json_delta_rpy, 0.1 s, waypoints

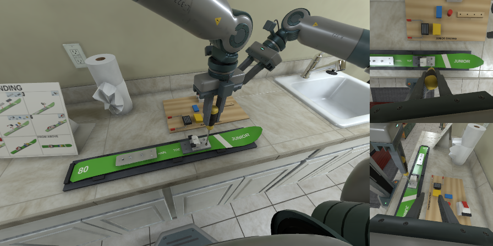R 577 -328 228, 0 66 -75, 100 -1 0, 44. L 436 -188 194, 1 0 -100, 16 -99 0, 29. Base. Head -14 46. Camera 132 -23 525, 67 -16 -72, -23 -97 0

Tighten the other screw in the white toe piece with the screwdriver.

{"right": {"position": {"x": 0.4, "y": 0.4, "z": -0.3}, "rotation": {"roll": -0.5, "pitch": 0.1, "yaw": -0.1}}, "left": {"position": {"x": 1.1, "y": 1.9, "z": -4.0}, "rotation": {"roll": 0.1, "pitch": 0.1, "yaw": -50.8}, "grip": 0.00}, "base": {"forward": 0.4, "left": 0.3, "turn_left": 0.0}, "head": {"pan": 0.1, "tilt": -0.2}}
